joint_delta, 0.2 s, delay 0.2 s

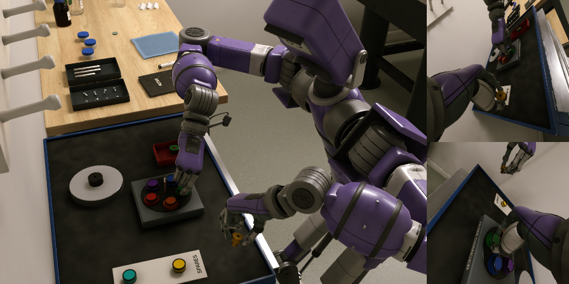R joints 122 46 -92 128 67 -54 11, 452 -23 51, 33 -7 -94, 28 96 3, 13, tips 14 28 124, 15 67 124, 7 45 63, -10 43 56. L joints 151 90 -109 139 91 -54 -10, 403 223 108, 31 6 -95, -53 84 -12, 17, tips 16 -30 124, 25 -64 125, 6 -60 125, -10 -43 56. Torso joints 420. Base. Camera 665 862 888, -25 -75 -61, -95 32 -1

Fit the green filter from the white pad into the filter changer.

R515501496499517500497504t500497500i500503500m500500500r500500501 L498500498500497502500484t503487496i498511497m500501500r500500500 T502 B500500500
